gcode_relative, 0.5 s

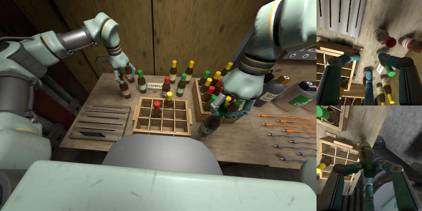R 298 -195 324, -18 3 -98, -97 14 18, 20, tips 0 -18 145, 15 8 144, -17 9 145. L 549 225 233, 7 -1 -100, 68 73 4, 50, tips 0 33 146, 28 -17 146, -29 -17 147. Base. Camera 97 4 627, 57 4 -82, 7 -100 0

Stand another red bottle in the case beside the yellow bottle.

T1 G91 G1 X16.4 Y121.7 Z-3.5 A-0.4 B-0.3 C0.1 S5.4
T2 G91 G1 X32.2 Y35.6 Z-3.9 A0.4 B2.7 C-1.0 S50.7
